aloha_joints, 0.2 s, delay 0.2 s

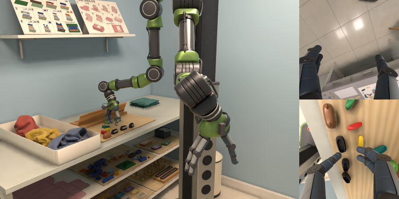R joints 32 -9 89 19 -113 30, 315 -327 79, 2 -3 -100, 50 -87 3, 37, tips 0 -27 145, 12 26 147, -12 26 147. L joints 65 32 68 -39 -113 -76, 253 741 270, 0 0 -100, -100 0 0, 126, tips 0 75 145, 12 -74 147, -12 -74 147. Torso joints 815. Base. Camera 662 1355 632, -33 -92 -23, -94 34 -1
[1.133, 0.551, 1.179, -0.686, -1.973, -1.332, 1.00, 0.000, 0.075, 0.145, 0.012, -0.074, 0.147, -0.012, -0.074, 0.147, 0.555, -0.154, 1.549, 0.331, -1.976, 0.528, 0.29, 0.000, -0.027, 0.145, 0.012, 0.026, 0.147, -0.012, 0.026, 0.147, 0.815, 0.000, 0.000, 0.000]

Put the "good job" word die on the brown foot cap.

[1.133, 0.550, 1.181, -0.686, -1.974, -1.332, 1.00, 0.000, 0.075, 0.145, 0.012, -0.074, 0.147, -0.012, -0.074, 0.147, 0.459, -0.157, 1.524, 0.309, -1.978, 0.477, 0.29, 0.000, -0.028, 0.145, 0.012, 0.026, 0.147, -0.012, 0.026, 0.147, 0.815, 0.000, 0.000, 0.000]
